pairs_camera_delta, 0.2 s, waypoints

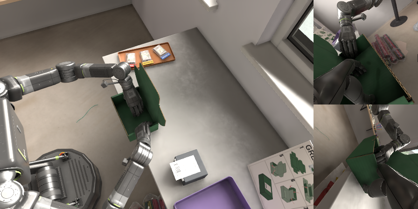R -40 143 1111, 42 8 91, -48 -83 29, 4, tips 13 47 122, 21 65 124, 4 67 124, -12 68 121, -28 70 109. L -131 22 1184, 0 50 87, -46 -77 44, 67, tips 13 -4 124, 20 -86 125, 4 -86 125, -12 -87 121, -27 -89 109. Base. Camera 1817, 1 -50 -87

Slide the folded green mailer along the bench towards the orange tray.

R: position x=+3 y=+1 z=+6 rotation rx=+0.4 ry=-0.2 rz=-0.4 grip=-4 thumb thumb_x=+7 thumb_y=+32 thumb_z=-19 index index_x=-1 index_y=-18 index_z=-6 middle middle_x=+0 middle_y=-5 middle_z=-2 ring ring_x=+0 ring_y=-5 ring_z=-1 little little_x=+0 little_y=-3 little_z=+0 | L: position x=+0 y=-20 z=-28 rotation rx=+0.3 ry=-0.2 rz=+0.6 grip=-4 thumb thumb_x=+1 thumb_y=-4 thumb_z=+1 index index_x=+1 index_y=+1 index_z=+0 middle middle_x=+0 middle_y=+0 middle_z=+1 ring ring_x=+0 ring_y=+0 ring_z=+0 little little_x=+0 little_y=+1 little_z=+0 | base forward=+0 left=+0 turn_left=+0.0
